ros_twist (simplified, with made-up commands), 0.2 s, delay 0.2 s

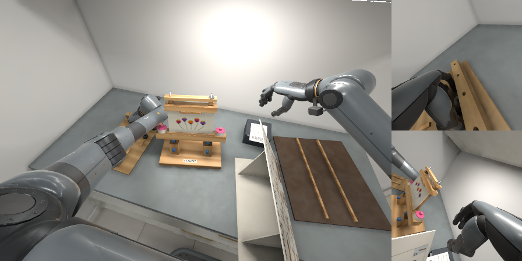R 624 -96 297, 15 21 -97, 58 77 26, 34, tips 17 22 123, 26 72 125, 6 73 125, -15 72 121. L 628 490 8, 0 -1 -100, 9 -100 1, 19, tips 17 -22 108, 26 -71 109, 6 -44 75, -13 -40 66. Base. Head 17 49. Camera 124 22 684, 63 19 -75, 29 -96 0

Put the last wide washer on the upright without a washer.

right_twist: {linear: {x: 0.000, y: 0.000, z: 0.000}, angular: {x: 0.00, y: 0.00, z: 0.00}}
right_gripper: {position: 0.034}
right_thumb: {thumb_x: 0.000, thumb_y: 0.000, thumb_z: 0.000}
right_index: {index_x: 0.000, index_y: 0.000, index_z: 0.000}
right_middle: {middle_x: 0.000, middle_y: 0.000, middle_z: 0.000}
right_ring: {ring_x: 0.000, ring_y: 0.000, ring_z: 0.000}
left_twist: {linear: {x: -0.003, y: 0.002, z: -0.001}, angular: {x: 0.00, y: 0.00, z: 0.00}}
left_gripper: {position: 0.011}
left_thumb: {thumb_x: 0.000, thumb_y: 0.000, thumb_z: 0.000}
left_index: {index_x: -0.002, index_y: 0.013, index_z: 0.000}
left_middle: {middle_x: 0.000, middle_y: 0.000, middle_z: 0.000}
left_ring: {ring_x: 0.000, ring_y: 0.000, ring_z: 0.000}
cmd_vel: {linear: {x: 0.000, y: 0.000}, angular: {z: 0.00}}
head: {pan: 0.00, tilt: 0.00}
